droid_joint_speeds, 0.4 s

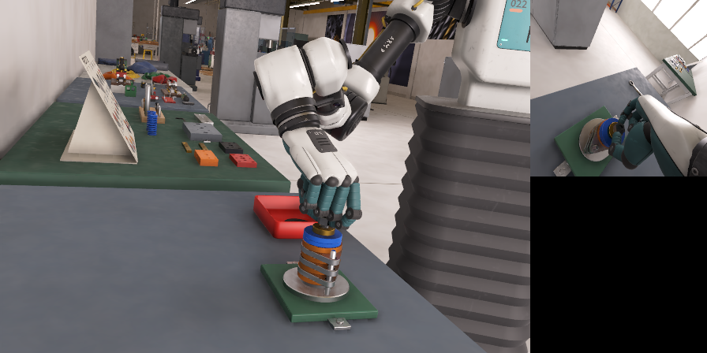R joints 24 28 89 56 -88 -46, 511 -316 102, -1 1 -100, 63 78 0, 7, tips 18 31 106, 18 61 107, 6 45 63, -10 43 56, -22 42 50. Torso joints 414. Base. Camera 1173 -292 333, -95 -17 -25, -20 97 11

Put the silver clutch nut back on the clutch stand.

[-0.31, -0.48, 0.46, -1.65, 0.22, 1.91, 1.00, 0.000, 0.000, 0.000, 0.000, 0.000, 0.000, 0.000, 0.000, 0.000, 0.000, 0.000, 0.000, 0.000, 0.000, 0.000, 0.000, 0.000, 0.000, 0.000]
